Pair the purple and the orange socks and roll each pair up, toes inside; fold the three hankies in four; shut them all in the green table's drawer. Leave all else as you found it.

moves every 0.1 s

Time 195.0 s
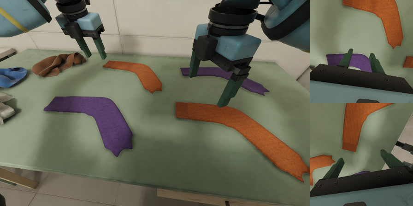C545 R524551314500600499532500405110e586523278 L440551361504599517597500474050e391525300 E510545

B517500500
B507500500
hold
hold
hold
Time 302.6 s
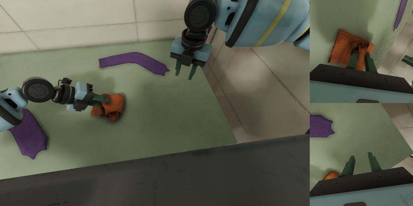C558 R520590337500600500590500457040e590533306 L442613322565572523568431524022e360562249 E492558

L490488497
L488484496
L489484496500500501504
L494486497498501506500
L499489499496502511503
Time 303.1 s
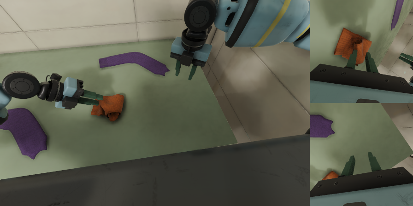C558 R520590337500600500590500457040e590533306 L437606320564573523569432524026e358557246 E492558

L505491501495503515500
L508491502495503516504
L509491502496502515500
L510492503496502515504
L511494503495503515500e520487531
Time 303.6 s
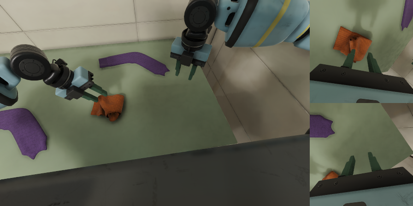C558 R520590337500600500590500457040e590533306 L440601321543589514585455525037e364552259 E492558

L511494503495503515503e522485531
L510495502496502516500
L508498501496502516503
L507499501496503516500
L506501501496503516503
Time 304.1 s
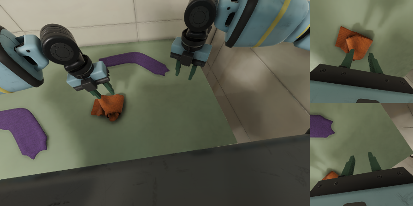C558 R520590337500600500590500457040e590533306 L446599322513599503596486523043e376545274 E492558

L505501502497502516500
L504501501497502516503
L504501500497503516500
L504502500497503516503
L504503500497502516500
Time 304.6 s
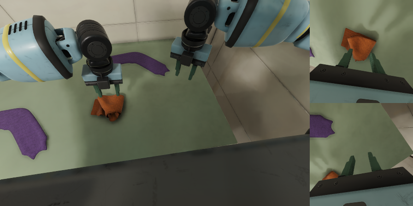C558 R520590337500600500590500457040e590533306 L448599323483599498597517518052e391541285 E492558

L504503500497502516503e528491514
L503504500497503516500e531487514
L503505500497503515500e530487512
L502503500498501509500e519492507
hold
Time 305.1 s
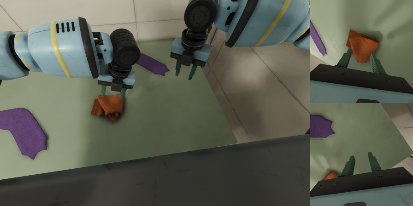C558 R520590337500600499590500457040e590533306 L449601322459591494590542513055e405536291 E492558

L499500500500500500500
hold
hold
hold
L504509502500502500505
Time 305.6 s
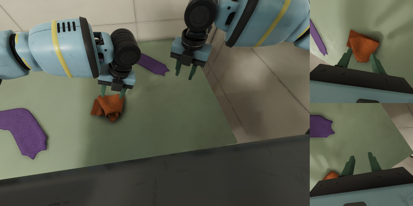C558 R520590337500600500590500457040e590533306 L450601323458591494590542513055e405536291 E492558

L508517505500504500509
L508520506500505500500
L505518505500505500500
L502516502
L500514501
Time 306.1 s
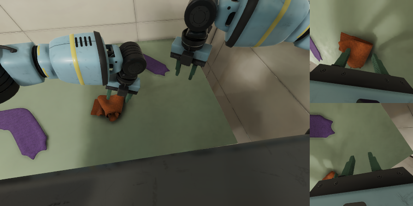C558 R520590337500600500590500457040e590533306 L452610325458591497590542507064e409541292 E492558

L497513500
L496511499
L497506499
hold
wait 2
L499501500
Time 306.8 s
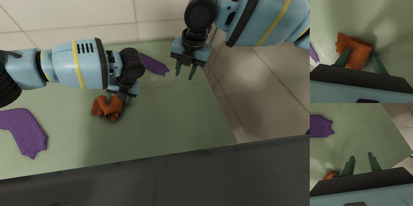C558 R520590337500600500590500457040e590533306 L451615325458591497590542507064e409544292 E492558

hold
L499501500
L500501500500500500490
L500502500
hold
L499501500
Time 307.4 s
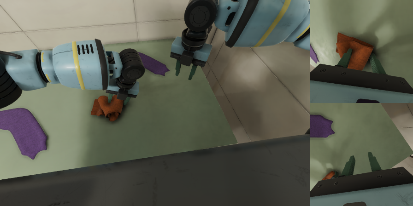C558 R520590337500600500590500457040e590533306 L451616325458591497590542507054e408544292 E492558

hold
L499501500
L500501500
L500502500
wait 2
L500502500500500500490
hold
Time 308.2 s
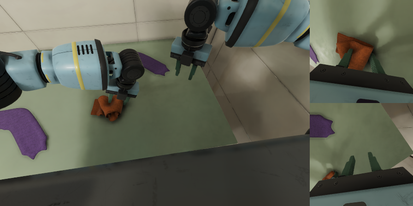C558 R520590337500600500590500457040e590533306 L451616324458591497591542507044e408545292 E492558

L499503500500500500490
L499502500500500500490
L499503500500500500490
L500503500500500500490
L500502500500500500490
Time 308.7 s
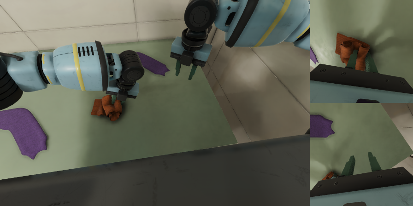C558 R520590337500600500590500457040e590533306 L450617325458591497590542507023e408545292 E492558

L500503500500500500490
L500503500500500500490
L499504500500500500492
L500503500500500500492
L501503500500500499494
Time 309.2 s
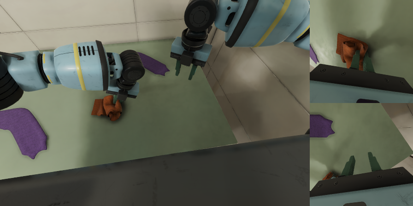C558 R520590337500600500590500457040e590533306 L450616325457590497590543507011e409545292 E492558

L501503500500500499494
L501502500500500499494
L501502500500500500495
hold
L501502500
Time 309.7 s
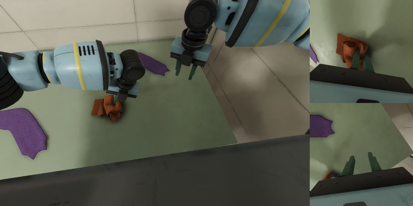C558 R520590337500600500590500457040e590533306 L451616325457590497590543507011e409545292 E492558

hold
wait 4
L500499499501499493500
L498496499501499486500
L496495499501498484500
L495494499501498484500
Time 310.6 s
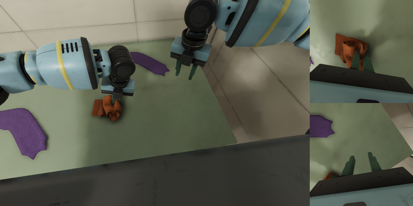C558 R520590337500600500590500457040e590533306 L450615324472596498596528509011e400545289 E492558

L495492499501498484500
L494491499501499484500
L492490498502498484500
L489488498502498484500e468498479
L488486498502498484500
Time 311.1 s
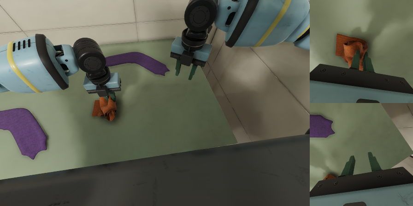C558 R520590337500600500590500457040e590533306 L447610323498600500599502512011e383545279 E492558

L487485498502497484500
L486489496502497484500
L485492496502498485500
L484496496502498485500
L484499497502498485500
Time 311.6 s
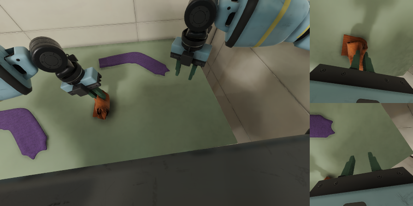C558 R520590337500600500590500457040e590533306 L438604322529596505594471516011e368548265 E492558

L484502496502497485500
L484502496503497485500
L484502496503498485500
L485503496503498485500
L487505497502498487500
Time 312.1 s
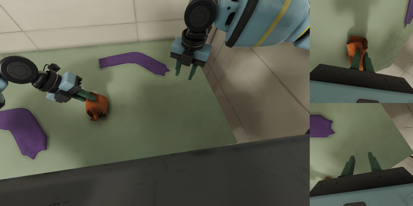C558 R520590337500600500590500457040e590533306 L430605320553584511582446517011e358552250 E492558

L488507498502498490500
L489509498502498491500
L490511497502498491500
L491514497502498492500e496504488
L493515498502498492500
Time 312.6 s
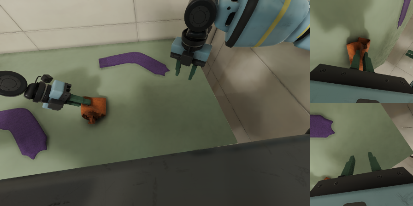C558 R520590337500600500590500457040e590533306 L425610318565574516572433518011e355556241 E492558

L496509499
hold
hold
hold
hold
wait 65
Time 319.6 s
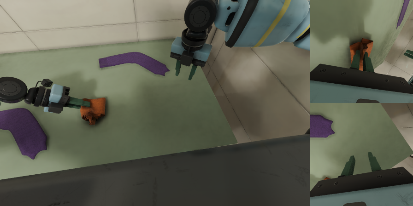C558 R520590337500600500590500457040e590533306 L423613318569571517568429518011e355557240 E492558

L501495501
L502490501
L503490501
L504493501
L508496502
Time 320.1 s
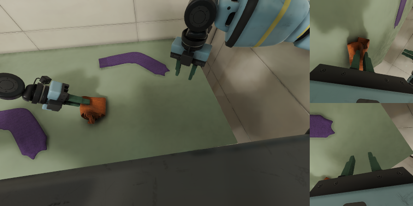C558 R520590337500600500590500457040e590533306 L425609318569571518568429518011e355556240 E492558

L510499503
L511501503
L509502502
L506503501
L503505501
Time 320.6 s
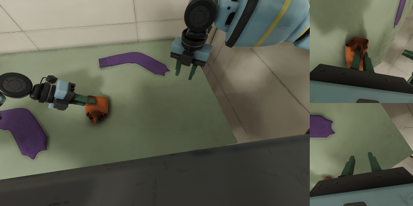C558 R520590337500600500590500457040e590533306 L429610319569571517568429518011e356557243 E492558

L501508501
L501509500
L501506500
L500502500
hold
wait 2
